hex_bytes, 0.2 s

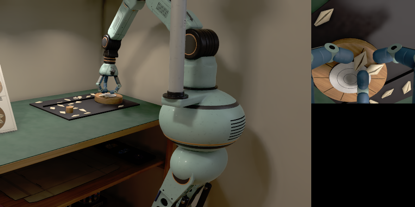R -206 453 1847, -2 99 -11, -98 0 19, 30, tips 0 -23 132, 20 12 133, -20 11 133. Base. Camera 518, 2 25 97, 100 -9 0

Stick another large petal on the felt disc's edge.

9DE8A481A7FC7BBA46C97800800800800800800800800800800800800
